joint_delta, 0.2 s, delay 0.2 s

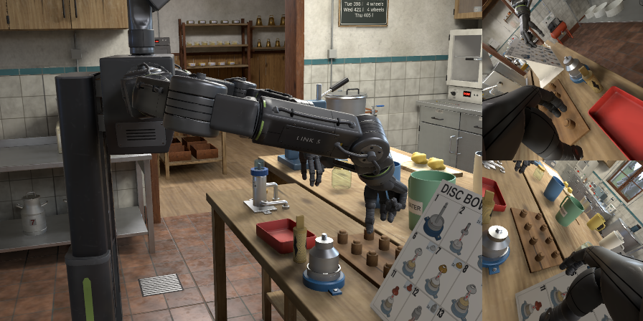R joints 99 77 -112 80 125 -52 -56, 516 -440 201, 0 0 -100, 70 71 0, 65, tips 13 0 105, 20 78 106, 5 78 105, -8 34 55, -18 32 50. L joints 76 33 -89 99 87 -49 -17, 487 0 170, 1 -1 -100, -18 98 -1, 53, tips 13 -7 104, 20 -72 105, 5 -72 106, -8 -34 55, -18 -33 50. Torso joints 840. Base. Camera 157 -1349 546, 10 97 -23, 99 -11 -2

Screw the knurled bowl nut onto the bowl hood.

R500500500499500500500501t500500500i500500500m500500500r500500500l501500500 L495679522546617471330501t500500500i500500500m499500500r500500500l500500500 B500500500
